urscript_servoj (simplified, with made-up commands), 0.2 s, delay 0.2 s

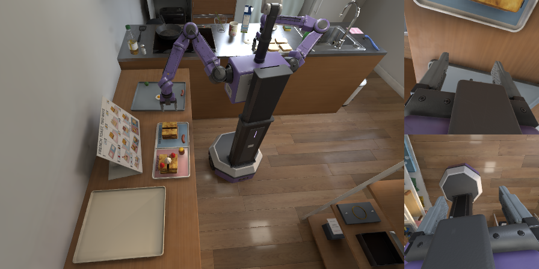R joints 151 53 54 123 -20 -105 91, 378 -191 278, 0 0 -100, 0 -100 0, 94. L joints 134 19 -84 129 81 -58 51, 85 569 90, -1 0 -100, 13 99 0, 79. Torso joints 669. Base. Camera -865 604 1044, 57 -17 -80, -25 -97 2
right: servoj([2.6356, 0.9179, 0.9453, 2.1453, -0.3508, -1.8352, 1.5865])
right: rq_move(0)
left: servoj([2.3312, 0.3386, -1.4697, 2.2542, 1.4109, -1.0099, 0.8860])
left: rq_move(40)
set_torso([0.669])
set_base([0.000, 0.000, 0.0000])

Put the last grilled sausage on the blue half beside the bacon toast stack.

right: servoj([2.6381, 0.9177, 0.9457, 2.1432, -0.3466, -1.8383, 1.5865])
left: servoj([2.3209, 0.2082, -1.3234, 2.2627, 1.3887, -0.9727, 0.6208])
set_torso([0.668])
set_base([0.000, 0.000, 0.0005])
